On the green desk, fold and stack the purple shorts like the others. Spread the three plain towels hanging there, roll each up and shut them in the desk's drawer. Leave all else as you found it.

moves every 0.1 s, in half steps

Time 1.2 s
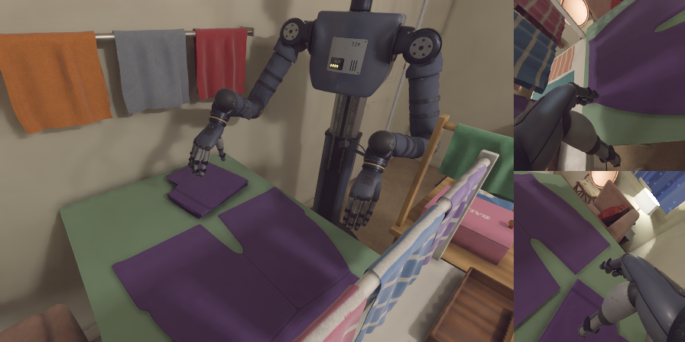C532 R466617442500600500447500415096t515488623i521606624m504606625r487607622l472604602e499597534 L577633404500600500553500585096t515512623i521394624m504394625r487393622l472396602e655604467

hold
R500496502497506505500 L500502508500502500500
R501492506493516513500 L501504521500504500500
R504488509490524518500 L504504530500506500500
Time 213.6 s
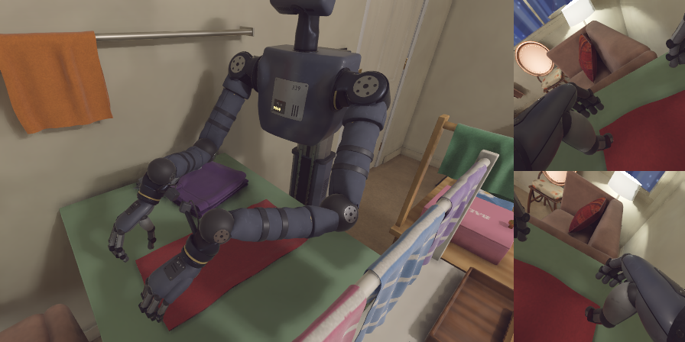C532 R425644373506598482423493436051t515514624i521580625m504580625r487580621l473582610e455620474 L452644340484598509577507564043t515482624i521424626m504424625r487424622l473422609e554611377

R500508500 L500508500
hold
R502500502
hold
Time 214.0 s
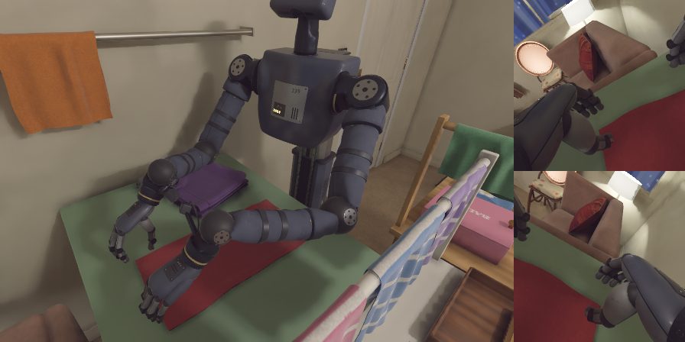C532 R425644373506598482423493436051t515514624i521580625m504580625r487580621l473582610e455622473 L452644340484598509577507564043t515482624i521424626m504424625r487424622l473422609e554613377

hold
R500514500t500501500r500498500l500498499e490496506 L496514499i500502500r500502500l500502500
R500526500502500498500t501508500i500496500m500498500r500495500l500495499e481494510 L492526498502500498500t500494499i500505499m500502499r500503500l500503500
R500528500503500497500t500504500i500497500m500497500r500497500l500499500e482494508 L492528498t500497500i500503500m500503500l500502500
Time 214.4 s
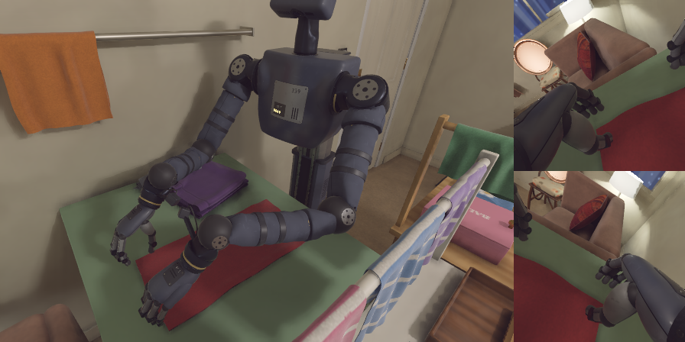C532 R425648373506598483423494436045t515518624i521578625m504579625r487577622l473578609e453621475 L451648340485598510577506564039t515480624i521427625m504425625r487426622l472424609e553613377

R500528500t500504500i500495500m500495500r500495500l500495500e486496507 L493526496502500498500t501492499i500505499m500503500r500503500l500502500
R500526500500500498500t500503500i500496500m500495500r500496500e490496506 L494526499502500498500t500499500i500501500l500502500
R500522500500500498500i500496500m500495500e491494504 L496522499500500498500t500492499i500505499m500502499r500501500
R500520502t500503500i500499500m500499500e491494504 L500522500t501483496i500509498m500505499
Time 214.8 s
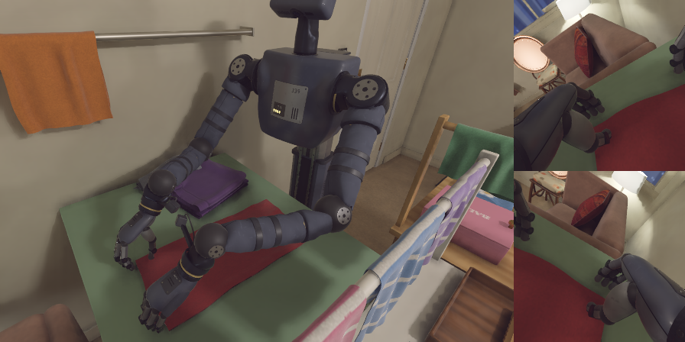C532 R425653373508598484423496436037t515521624i521573625m504573625r487573621l473574609e450620476 L450653339486598511577504564029t515473623i521431625m504428625r487428622l472426609e551613378

R500520502t501515497i500492499m500497499e491496504 L500520500t500503501i500498501m500501501
R500520500t500503500i500498500m500499500 L500520500i500495501m500499501
R500518500t501512497i499493499m500495499 L500518500
R502516500t499492502i500503501m500500501 L500516500
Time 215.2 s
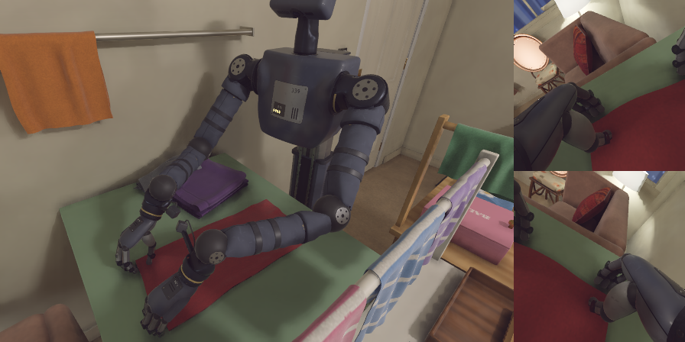C532 R425658373508598484423496436022t516531622i521568624m504570624r487573621l473574609e449620477 L450658339486598511577504564034t515477624i521429625m504428625r487428622l472426609e551613379

R502514500 L500514500
Rt499491502
Rt499493501i500501500m500501500
R500508500502500498500t499493501 L500508500
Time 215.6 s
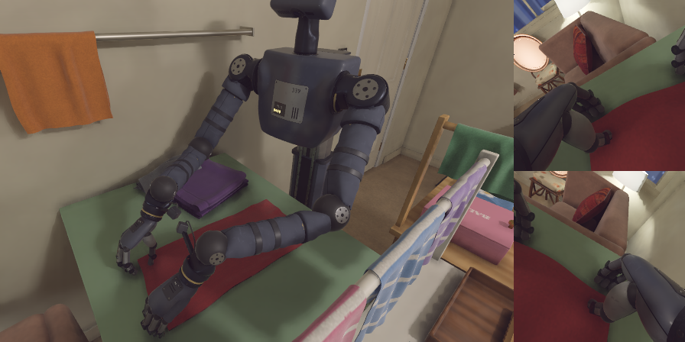C532 R425658373508598484423496436030t515526624i521572625m504571625r487573621l473574609e450620477 L450658339486598511577504564034t515477624i521428625m504428625r487428622l472426609e550613379

Rt499493501
Rt499492501
Rt500497501r500496500l500496500 Lt499500500m500501500r500503500l500503500
Rt500504500i500497500m500499500r500494500l500494500 Lt500495499i500502499m500502499r500506500l500506500
Rt500502500m500497500r500497500l500497500 Lt500497500i500503500m500504500r500503500l500503500
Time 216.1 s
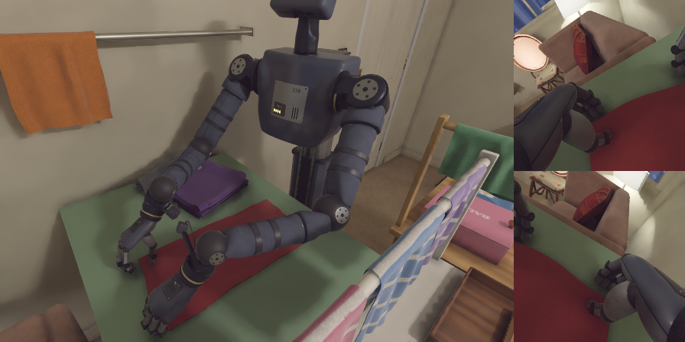C532 R425658373509598484423497436031t516525624i521571625m504571625r487569622l473571609e450620476 L450658339486598511577504564033t515477624i521429625m504429625r487431622l472429609e550613379

Rt500507498i500496499r500496500l500497500 L500508500t500493499i500503500m500502500r500503500l500503500
Rt501518495i500491498m500494499r500497500l500497500 Lt501481495i500509498m500504499
Rt500503500i500498500m500499500r500497500 Lt500499500i500501500m500501500r500499500l500499500
Rt500507498i500495499m500497499r500497500l500497500 Lt500495499i500503499m500503499r500504500l500504500
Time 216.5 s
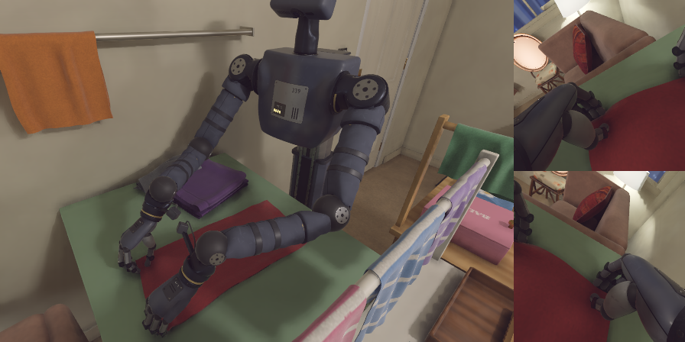C532 R425659373509598484423497436013t516536622i521564624m504566625r488565621l472567609e450620476 L450659339486598511577504564016t516465622i521436624m504433624r487433621l472431609e551614380

Rt499487503i500504501m500502501r500503500l500503500 Lt501493498i500504499m500504499r500504500
Rt499491503i500503501m500502501r500501500l500501500 Lt501491497i500507498m500504499
Rt499490503i500502501m500500501r500503500l500502500 Lt501486495i500508498m500505499r500503500l500503500
Rt499499501r500496500l500496500 Lt500492498
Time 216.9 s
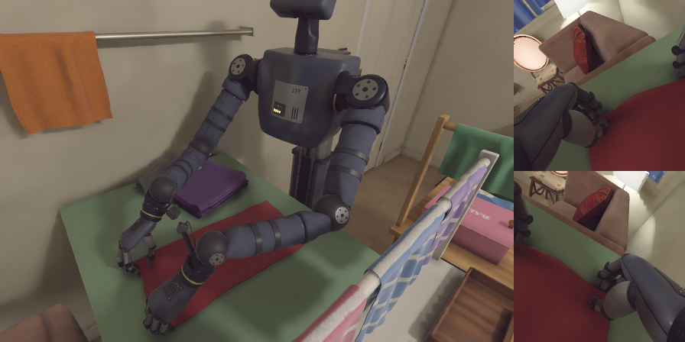C532 R425658373508598484423496436021t516531624i521567625m504568625r487566622l472568609e450620476 L450659339486598511577504564004t517458620i521441623m504438623r487437621l472435609e551614380

Rt499495501r500501500l500501500 Lt500498500i500502500m500502500r500503500l500502500
Rt499498501i500498500m500497500r500498500l500499500 Lr500503500l500502500
Rt500503499m500498499r500496500l500496500 Lt500499500i500503500m500502500r500503500l500503500
Rt499500501i500498500m500497500r500497500l500497500 Lt500497500r500503500
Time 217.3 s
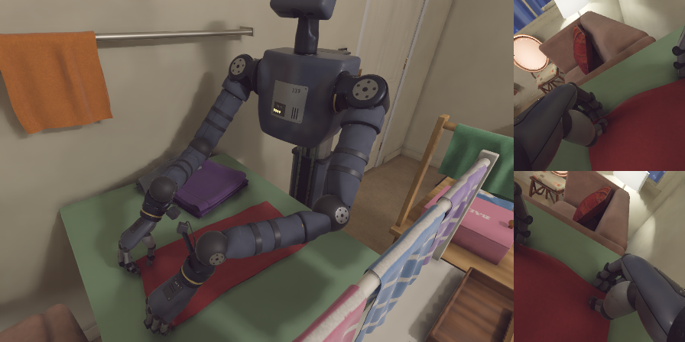C532 R425658373509598484423497436018t516532624i521564625m504565625r487564622l472566609e450620476 L450659339486598510577504564003t517458620i521441623m504439624r487440622l472438609e551614380

Rt500506498i500496499m500498499r500496500l500495500 Lt501490496i499507498m500504499
Rt501519493i500490497m500494498r500497500 Lt500491497r500502500l501502500
Rt503530487i499484495m500491497r500497500l500497500 Lt500495498i500505499m500503500r500502500
Rt502521491i499489496m500494498 Lt500498499i500504499m500502500
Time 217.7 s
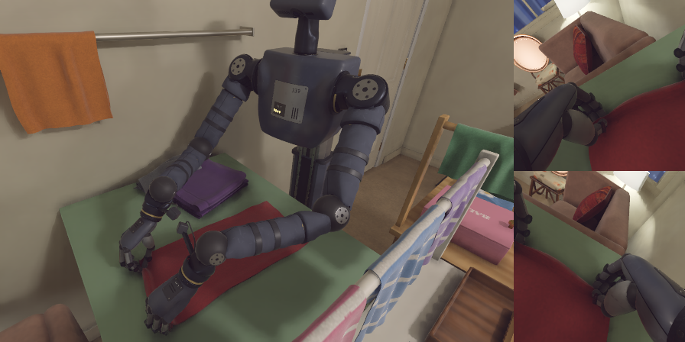C532 R425659373508598484423496436000t516546619i521558624m504559623r488560621l472561609e450620476 L450659339486598510577504564002t516458621i520441624m504441624r487442621l473441609e551614380

Rt502510496i499492497r500498500l500498500 Lt500500501i500503500r500502500l500501500
Rt502507497i500492497m500497499r500497500l500497500 Lt500494499i500505499m500503500r500502500l500501500
Rt501505499i500493498m500497500r500497500 Lt500492497i500506498m500503499
Rt502511495i500490496m500495499r500497500 Lt501484493i500512496m501506498r500502500l500502500
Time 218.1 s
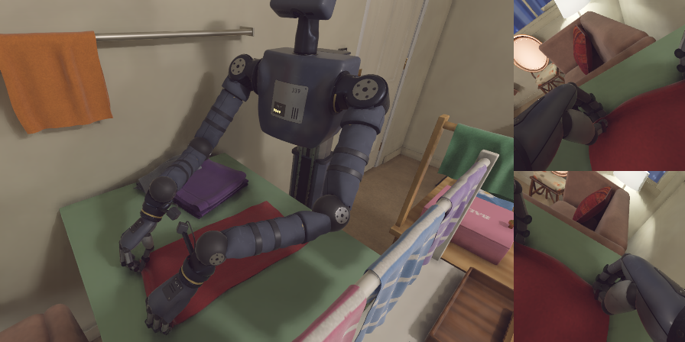C532 R425659373508598484423496436000t516549619i521557624m504557623r487557621l472558609e450620476 L450658339486598510577504564001t516458622i521441624m504442625r487444622l473442609e551614380

Ri499489496r500497500l500498500 Lt501483493m501507498r500502500
Rt503517491i499485494m501494498r500497500 Lt503476488i499516494m501509497
Lt503473486i499518493m500509496l500501500
Rl501499500 Lm500510496r500502500l500501500
